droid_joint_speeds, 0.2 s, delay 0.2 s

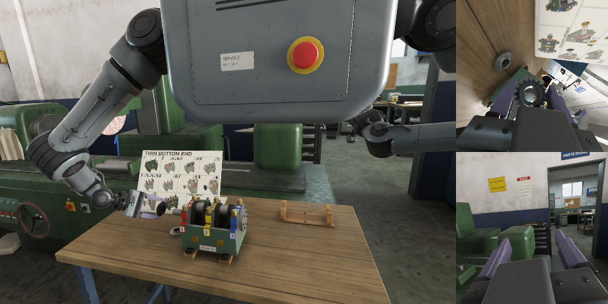R joints 20 54 -64 125 55 -19 23, 535 -207 1276, 97 16 19, 14 -98 10, 80. L joints -31 41 22 68 -70 31 95, 260 463 919, 59 -66 -46, 53 -12 84, 56. Torso joints 620. Base. Camera -452 -54 1370, 92 29 -28, 29 -96 -5

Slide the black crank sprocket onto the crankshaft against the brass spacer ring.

[0.01, 0.01, 0.00, 0.00, -0.01, -0.01, 0.00, 0.15, 0.04, -0.02, -0.10, -0.03, 0.06, 0.04, -0.02, 0.51, -0.003, 0.000, 0.000, 0.00]
